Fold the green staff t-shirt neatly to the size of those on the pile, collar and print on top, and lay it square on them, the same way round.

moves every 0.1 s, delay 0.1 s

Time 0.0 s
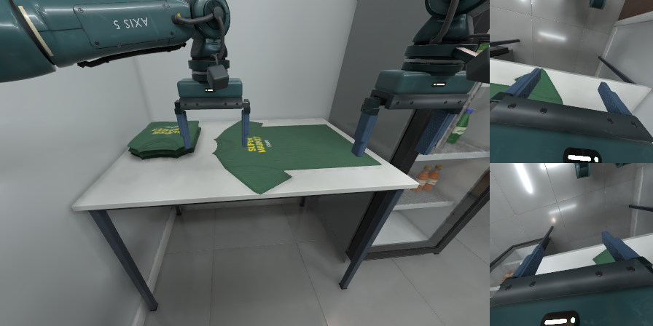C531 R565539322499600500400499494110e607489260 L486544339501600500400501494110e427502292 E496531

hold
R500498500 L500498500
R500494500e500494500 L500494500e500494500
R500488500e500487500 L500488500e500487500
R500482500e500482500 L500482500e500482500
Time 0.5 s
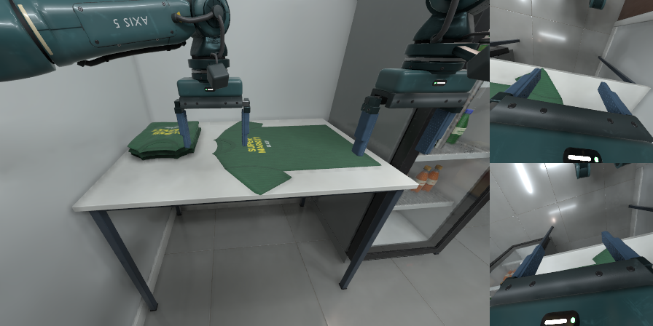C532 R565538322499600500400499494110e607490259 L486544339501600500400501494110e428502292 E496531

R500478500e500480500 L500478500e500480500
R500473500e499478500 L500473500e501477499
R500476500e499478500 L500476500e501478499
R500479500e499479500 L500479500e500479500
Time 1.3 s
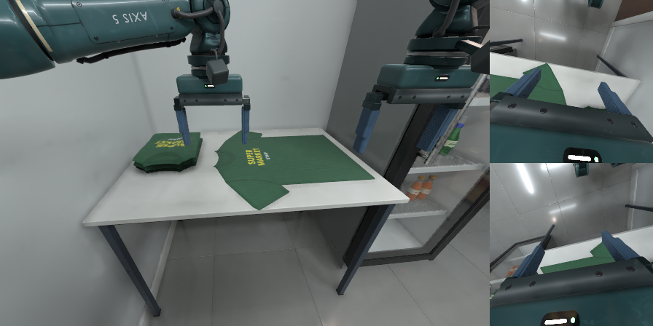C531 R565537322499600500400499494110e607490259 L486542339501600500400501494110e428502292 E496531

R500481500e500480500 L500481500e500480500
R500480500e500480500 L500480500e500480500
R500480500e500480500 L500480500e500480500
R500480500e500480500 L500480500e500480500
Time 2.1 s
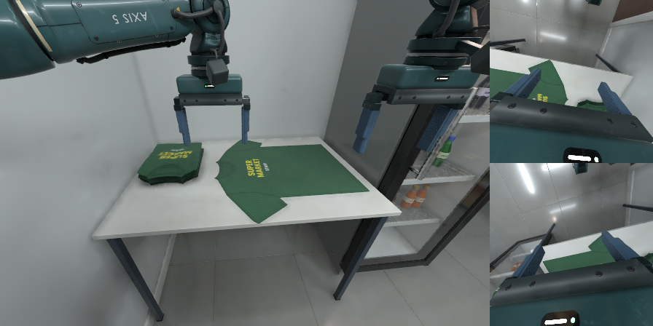C531 R565537322499600500400499494110e607490259 L486542339501600500400501494110e428502292 E496531

R500483500e501481501 L500483500e499481501
R500487500e502482501 L500487500e498482501
R500493500e501489501 L500493500e498489501
hold
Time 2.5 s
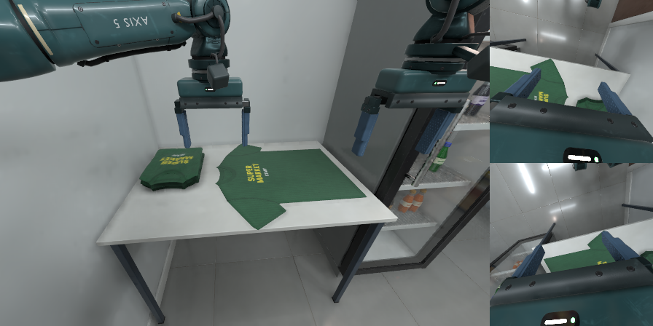C531 R565539322499600500400499494110e607490260 L486544339501600500400501494110e428502292 E496531

hold
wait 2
L500499500
hold
R503499501500501500500
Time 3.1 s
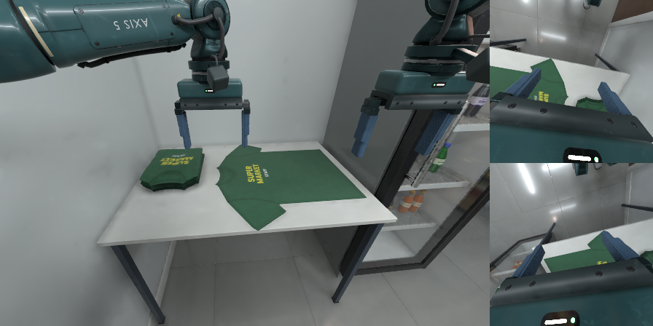C531 R565539322499600500400499494110e607489260 L486544339501600500400501494110e427502292 E496531

R507499501501503501500
R511498501502506501500
R516498502502508502500e506502491
R521498503502510502500e507502488
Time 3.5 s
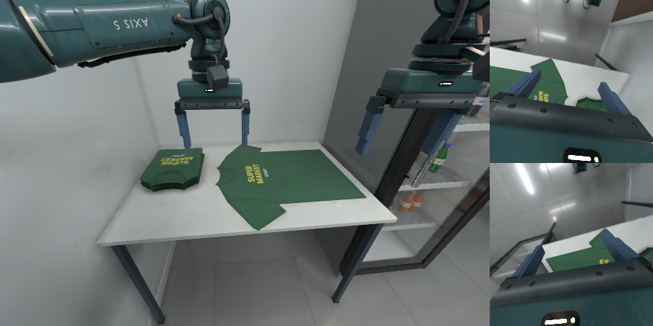C531 R567538322498600502400499498110e609490258 L486544339501600500400501494110e427502292 E496531

R525498502502512503500e509505486
R529499502503514503500e512507485
R533500501503516504500e514510483
R536501500503518505500e515511482
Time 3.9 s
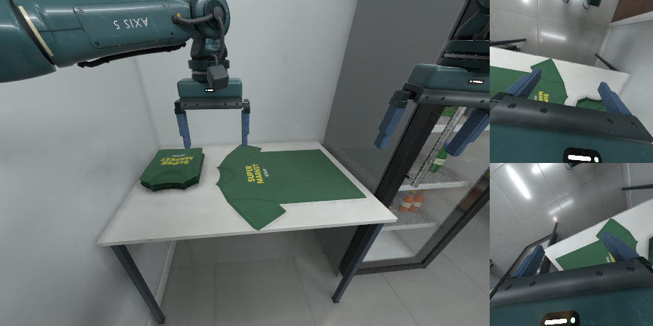C532 R578538323495600506401494516110e613492252 L486544339501600500400501494110e427502292 E496531

R539504499503519506500e516514480
R541507498503520507500e516517480
R541511496502521508500e516520481
R540516496501521509500e516523483
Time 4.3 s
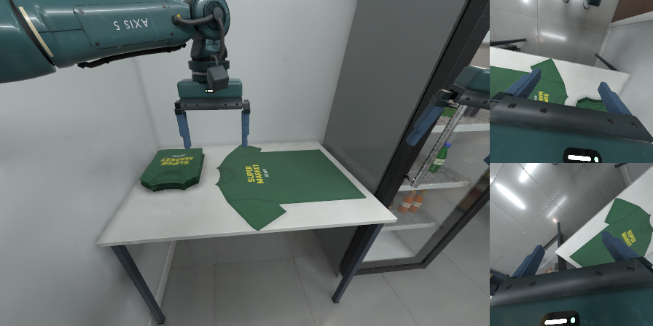C531 R594539323488598513411484542110e620498244 L486544339501600500400501494110e427502292 E496531

R539521496500521509500e516525484
R536526496499521510500e516528486
R532530496498520511500e515531489
R527536498497519512500e514534493
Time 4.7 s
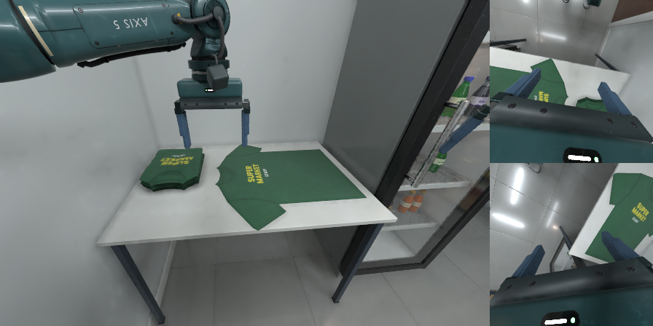C531 R611548321479596518432472567110e627510237 L486544339501600500400501494110e427502292 E496531

R520539500496518512500e512534497
R513543502495516511500e510533500
R507545505494514511500e508534504
R500547508493513511500e507536511
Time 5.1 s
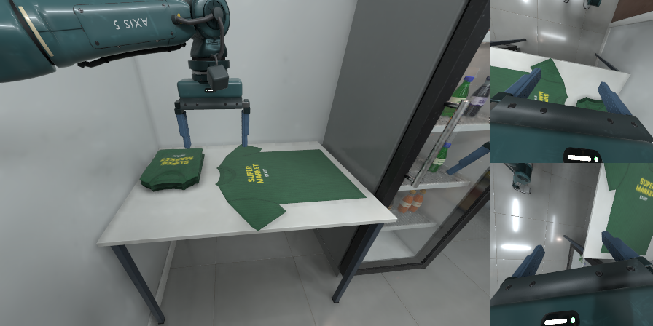C531 R620565321467592520458466584110e632524235 L486544339501600500400501494110e427502292 E496531

R493545511492511509500e505534515
R485544514491509508500e503531519
R480542516491508506500
R476539517491506504500
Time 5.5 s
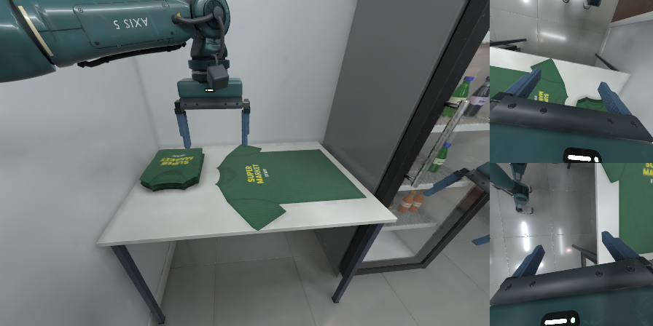C531 R618585325456588516478472593110e634539241 L486544339501600500400501494110e427502292 E496531

R474535518491504503500e496520528 Le500500500
R472531519491503501500e494514531
R470528521492503498500e492509534
R471524520493502496500e491504532
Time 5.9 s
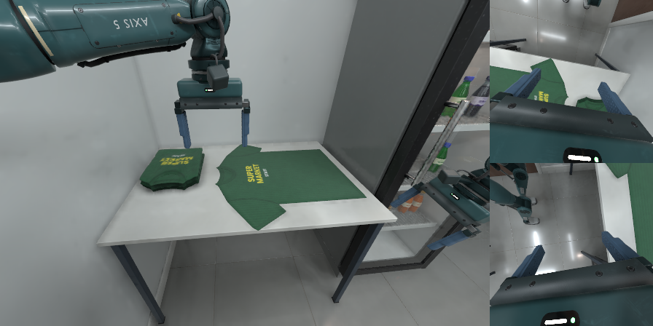C531 R607600333453588508486484598110e633548253 L486544339501600500400501494110e427502292 E496531

R476518518494501495500e490501529
R478514517494501493500e488499531
R482511517495501491500e488493528
R486507516497501491500e488490527
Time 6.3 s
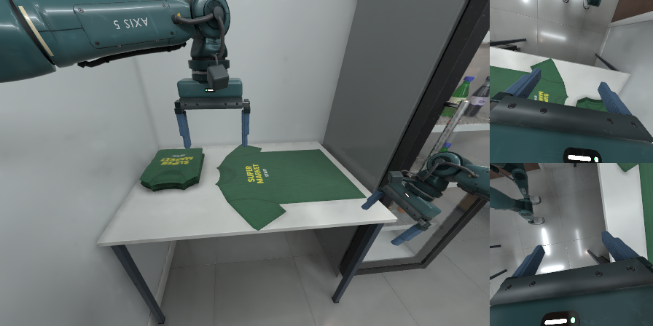C531 R596609341460592499487495599110e628549267 L486544339501600500400501494110e427502292 E496531

R490503516498501490500e488488524
R493501515499501489500e488487521
R496499514500501489500e488486518 Le499497500
R499497513500502490500e489486515
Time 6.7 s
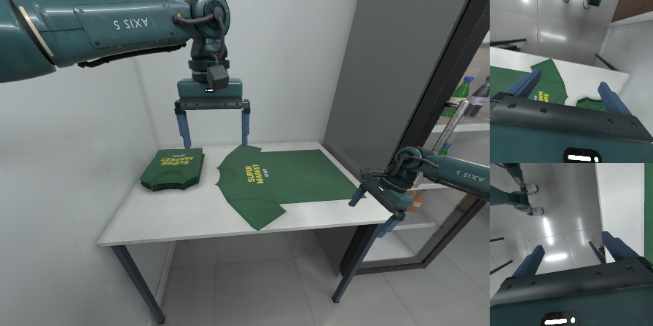C532 R591611348474596496488501599110e623544278 L486544339501600500400501494110e427502292 E496531

R502495512500502490500e489485514
R503493511501502491500e490484512
R504493510502502491500e492486508
R505493509502501492500e493489507
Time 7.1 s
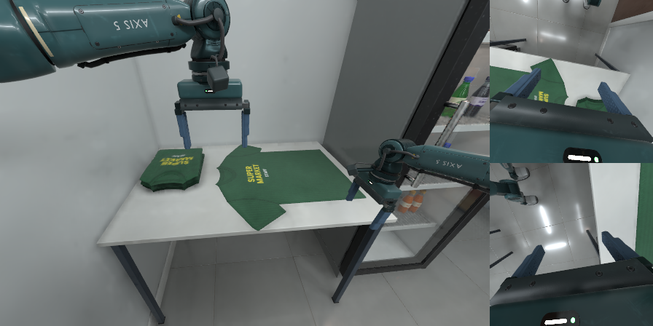C532 R591609353488599497491502600110e618538284 L486544339501600500400501494110e427502292 E496531

R504494508501501494500e493491507
R504495506501501495500e495492504
R503496504501501496500e496494504
hold
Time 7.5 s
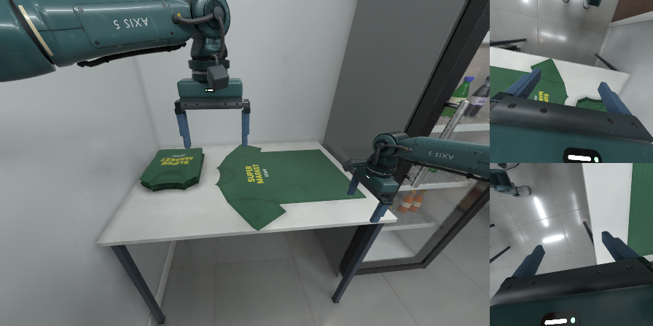C531 R593606356498600500493500600110e615533286 L486544339501600500400501494110e427502292 E496531

R501499501
hold
R500500500
hold
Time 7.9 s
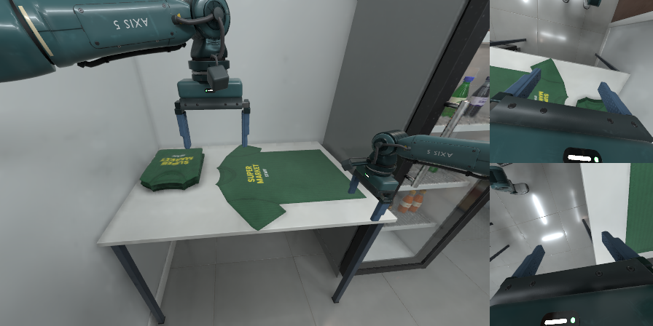C531 R594605357500600500494500600110e615533287 L486544339501600500400501494110e427502292 E496531

L500500500500500500470
L498503501500498500500
L495507501500495500500
L492512502500491500500
L489516503500488500500
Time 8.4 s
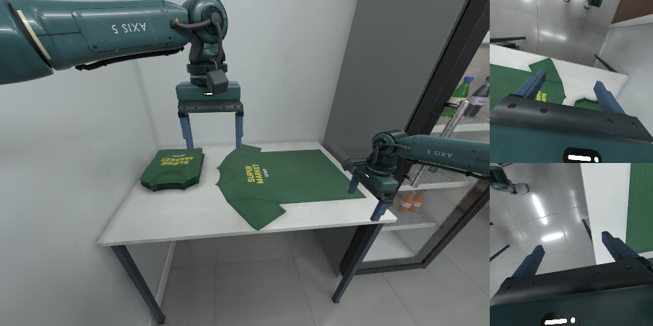C531 R593605357500600500494500600110e615533287 L484546339501600500401501488088e426502292 E496531

L486521504500485500500
L484524505500482500500
L484525505500482500500
L483525505500482500500
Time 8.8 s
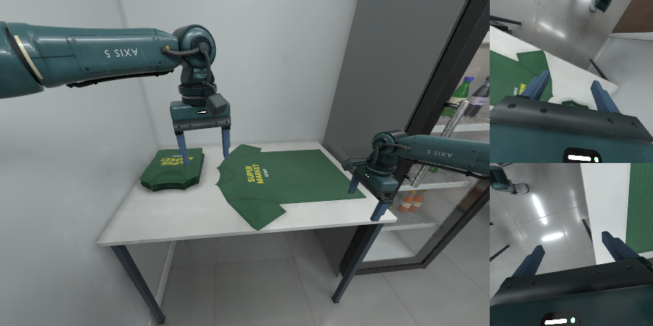C531 R594605357500600500493500600110e615533287 L478555341500600500406500465080e421505292 E496531

L483524505500482500500
L483525505500481500500
L484525505500481500500
L483526505500481500500e490506499
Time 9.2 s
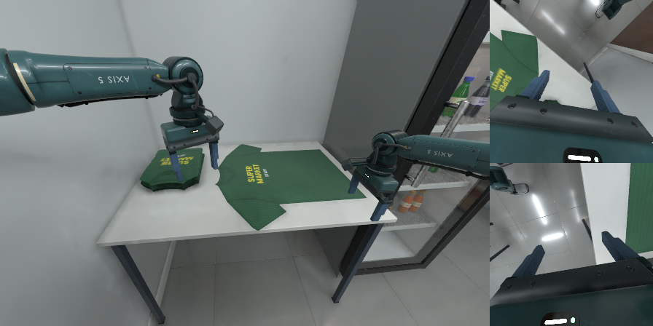C531 R594605357500600500494500600110e615533287 L471566343500600500419500441080e415509292 E496531

L483525505500482500500e491505498
L483524505500482500500
L483525505500481500500
L483525505500481500500
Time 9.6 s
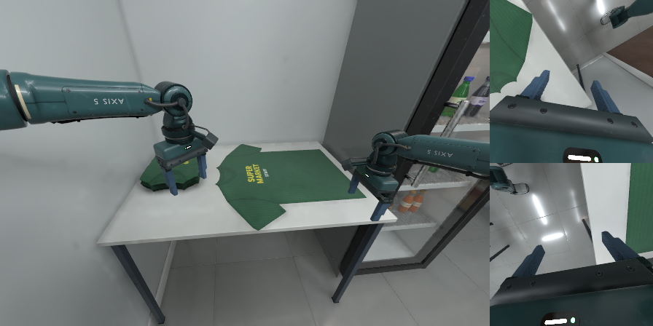C531 R594605357500600500494500600110e615533287 L464577346500600500439500421080e411512292 E496531

L483525505500482500500
L484524505500482500500
L483525505500481500500
L483525506501481500500
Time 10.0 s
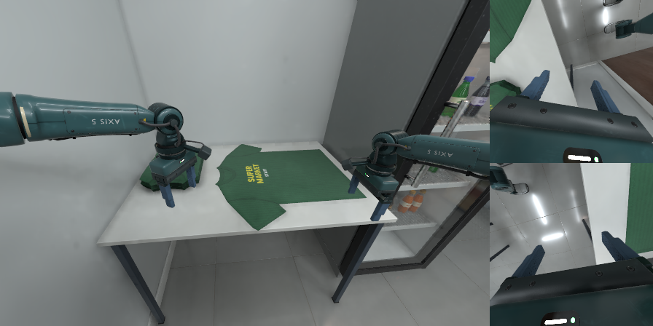C531 R594605357500600500493500600110e615533287 L456588348501600500463500407080e408516292 E496531

L483526505500482500500
L484524505500482500500
L485522505500483501500e498506501
L487519504500485501500e499505501
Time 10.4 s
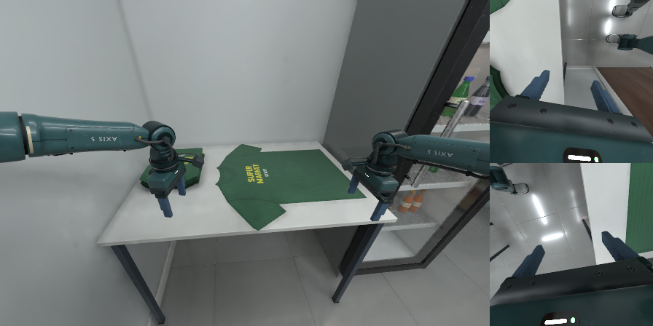C531 R594605357500600500494500600110e615533287 L449599350501600500490500400080e405521292 E496531

R500500500 L490516503500489500500e499505501
L492512502500492500500e498505500
L496505502
L498502501
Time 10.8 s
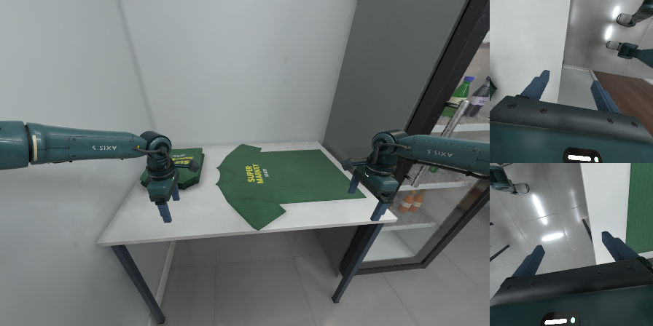C531 R594605357500600500494500600110e615532287 L445605351500600500506500400080e405523293 E496531

L500500500501500500500
hold
hold
hold
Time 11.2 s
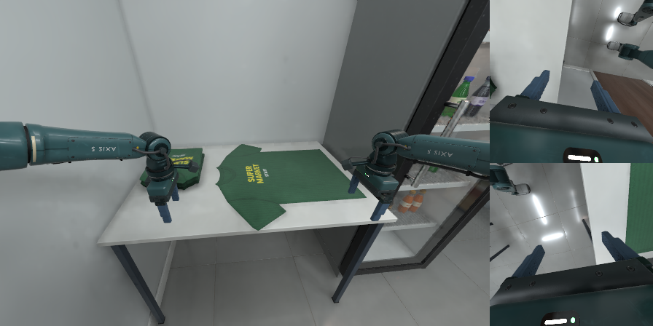C531 R593605357500600500493500600110e615532287 L445605351500600501506500400080e404523293 E496531

B503498500
B510493501
B519487501
B528481501
B534476502
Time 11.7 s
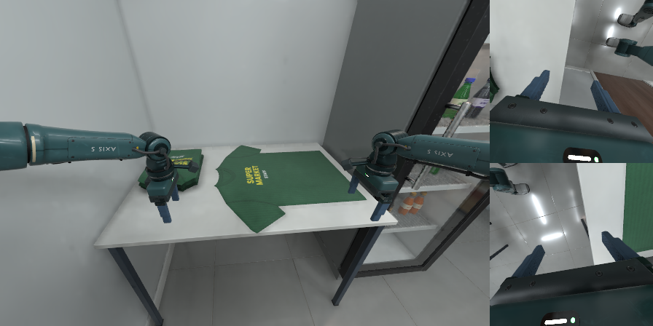C531 R594605357500600500493500600110e615533287 L445605351500600501506501400080e405523293 E496531

B540471503
B545468503
B549466502
B550465502
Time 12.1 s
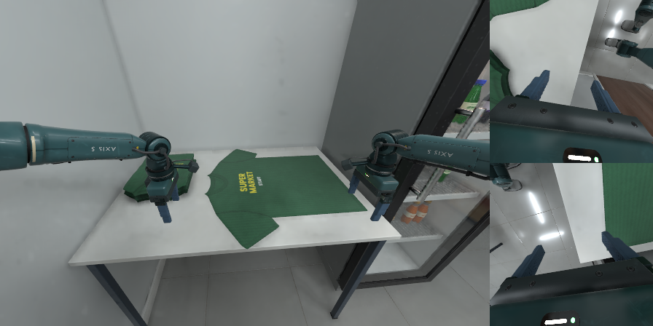C531 R594605357500600500494500600110e615533287 L445605351500600501506501400080e404523293 E496531

B550465503
B549465503
B547467503
B543470502
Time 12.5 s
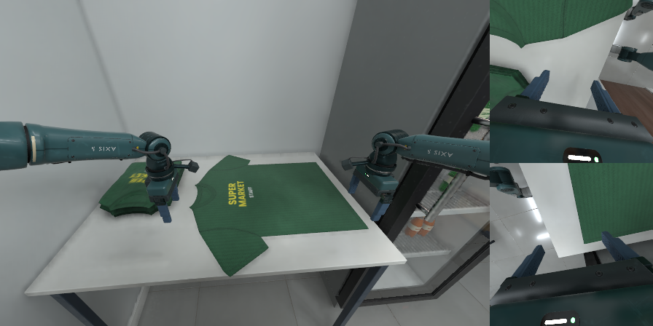C531 R594605357500600500494500600110e615533287 L445605351500600500506500400080e404523293 E496531

B538474502
B531478502
B524483501
B515489501
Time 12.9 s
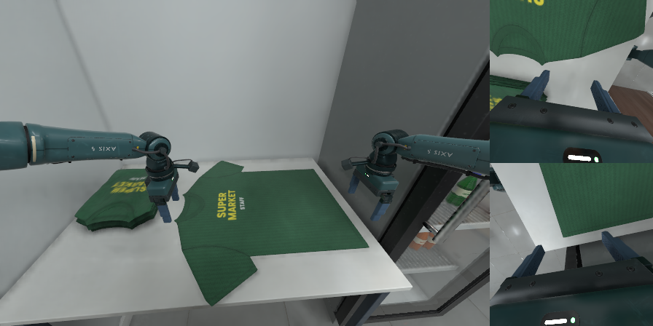C532 R593605357500600500494500600110e615532287 L445605351500600500506500400080e404523293 E496531

B507495500
hold
hold
hold
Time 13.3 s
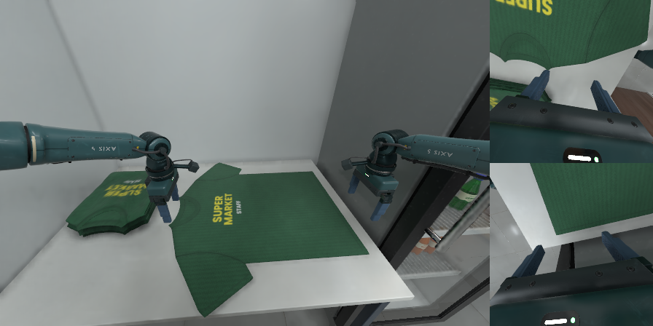C532 R593605357500600500493500600110e615533287 L445605351500600500506500400080e404523293 E496531

hold
E500501
E498514
E495537
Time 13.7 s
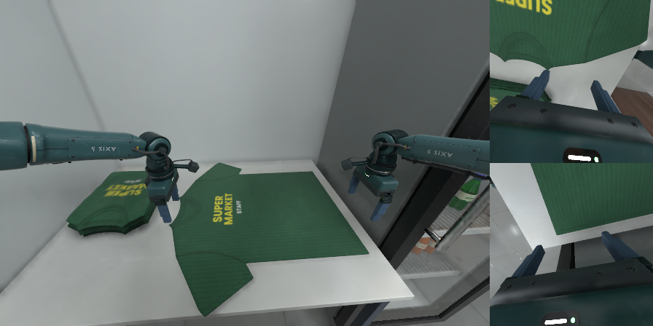C532 R593605357500600500493500600110e615532287 L445605351500600500506500400080e404523293 E496531

E491560
E490565
E493549
hold
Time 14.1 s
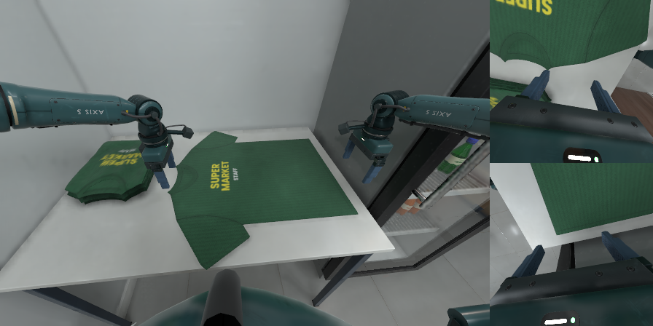C543 R590601361500600500491500600110e613528292 L441600351500600500509500400080e402519292 E495543

hold
hold
hold
hold
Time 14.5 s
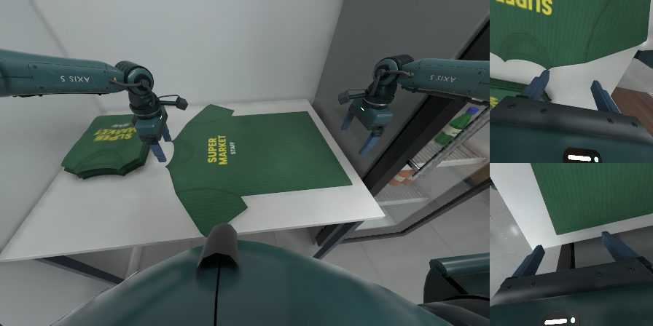C548 R588599364500600500490500599110e612526294 L440599352500600500510500401080e402517292 E494548

hold
R500503501500500500470 L500503501
R500507503 L500507502
R500511504 L501511503
R500514506 L501514503
R500517507 L501517504
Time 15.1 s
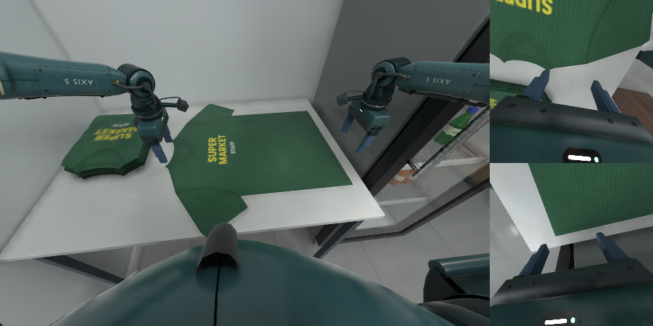C548 R588601365500600500490500599087e611527295 L440601353500600500510500401080e402519293 E494548

R500519508 L501520505
R500520508 L500521505
R500520508 L501520505
R500520508 L501520505
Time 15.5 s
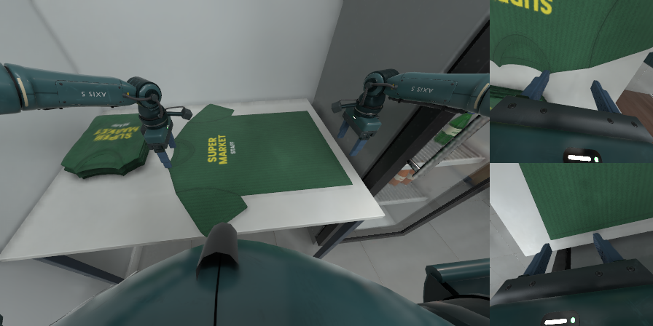C548 R588609368500600500489500599080e608531299 L440609354500600500510500401080e404524295 E494548

R500521508 L501521505
R501520508 L501521505
R501520507 L501520505
R500518507 L501518505
